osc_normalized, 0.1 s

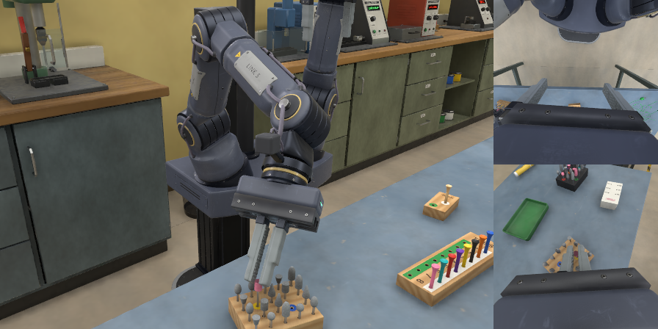R 651 -476 73, 36 -60 -71, -86 -52 0, 9. L 308 -24 307, 0 0 -100, 0 100 0, 110. Camera 1009 -760 420, -74 55 -39, 59 81 0

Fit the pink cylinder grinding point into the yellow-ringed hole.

[0.001, 0.001, -0.018, 0.000, 0.000, 0.000, 0.88, 0.000, 0.000, 0.000, 0.000, 0.000, 0.000, -1.00]
